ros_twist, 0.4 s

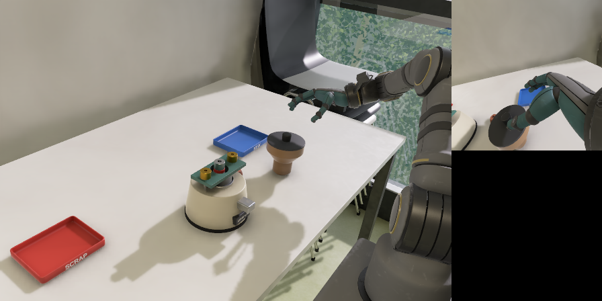R 439 -314 898, 31 81 -50, 94 -35 1, 71, tips 12 -3 104, 20 81 106, 6 81 105. Base. Camera 27 594 1334, 50 -71 -50, -79 -61 6

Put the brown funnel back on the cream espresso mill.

twist: {linear: {x: -0.007, y: -0.004, z: -0.206}, angular: {x: 0.22, y: -0.08, z: 0.09}}
gripper: {position: 0.071}
thumb: {thumb_x: 0.000, thumb_y: 0.000, thumb_z: 0.000}
index: {index_x: 0.000, index_y: 0.000, index_z: 0.000}
middle: {middle_x: 0.000, middle_y: 0.000, middle_z: 0.000}
cmd_vel: {linear: {x: 0.000, y: 0.000}, angular: {z: 0.000}}
